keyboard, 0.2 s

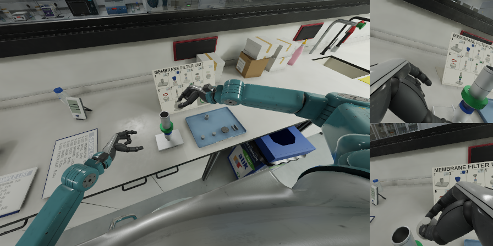R -21 368 403, -77 62 -15, -19 0 98, 5, tips 15 33 124, 16 60 125, 7 45 63. L -214 478 282, 75 50 43, 50 0 -87, 51, tips 15 -2 124, 15 -92 125, 6 -44 74. Base. Camera 653, 0 78 62, 100 0 0

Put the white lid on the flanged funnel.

R> a7 s2 x5
